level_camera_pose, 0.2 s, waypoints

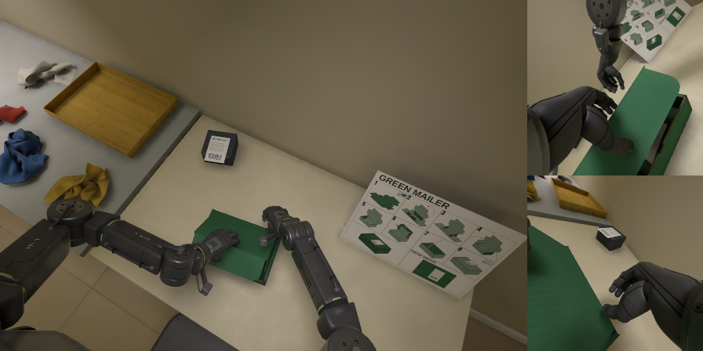R 16 901 295, -25 97 -5, -18 0 98, 21, tips 13 22 104, 17 56 105, 4 56 105, -10 57 102, -23 59 92. L -100 853 201, 8 99 8, -70 11 -71, 57, tips 13 -5 105, 17 -76 105, 4 -73 105, -10 -69 102, -23 -70 91. Base. Camera 1036, 1 89 46, 100 -1 0
R504725324475597495482500598021t500500500i500500500m500500500r500500500l500500500 L475713300508599508430511429057t500500500i500500500m500500500r500500500l500500500 B500500500

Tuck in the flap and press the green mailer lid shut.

R504729323475597495483500599013t500504500i500494500m500496500r500496500l500495500 L475713300508599508430511429056t500499500i500501500
